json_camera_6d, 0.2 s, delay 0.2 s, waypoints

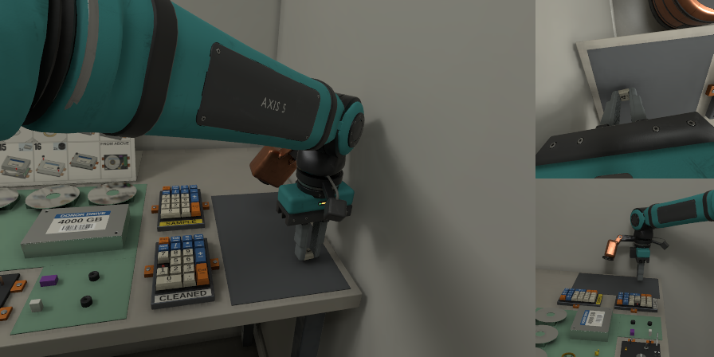R 68 121 568, -7 89 45, -93 10 -35, 17. Camera 379, 7 -89 -45
{"arm": {"position": [0.068, 0.121, 0.568], "rotation": [0.355, 0.441, -0.824, -0.932, 0.102, -0.347], "gripper": 0.017}}

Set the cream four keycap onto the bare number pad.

{"arm": {"position": [-0.060, 0.100, 0.524], "rotation": [0.895, 0.251, -0.368, -0.441, 0.379, -0.813], "gripper": 0.000}}
